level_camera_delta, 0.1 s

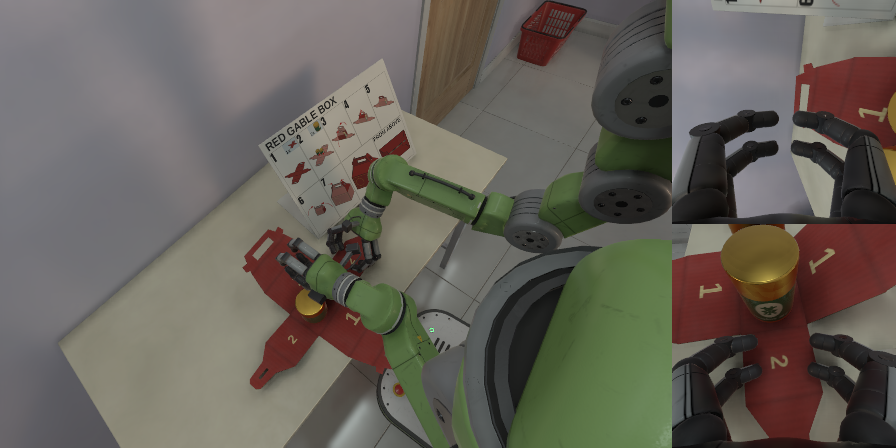R -52 774 363, -45 77 -46, -73 -1 69, 52, tips 19 -34 133, 18 34 133, -18 34 134, -18 -33 133. L -166 619 301, -79 26 56, 21 97 -15, 13, tips 19 16 131, 18 -13 130, -18 -13 130, -18 16 131. Base. Camera 791, -9 85 52, 99 10 0

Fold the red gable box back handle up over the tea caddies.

R500503500500500500501t500500500i500500500m500504502r500497501 L500500500500500500522t500512501i500487500m500487500r500511499 B500500500
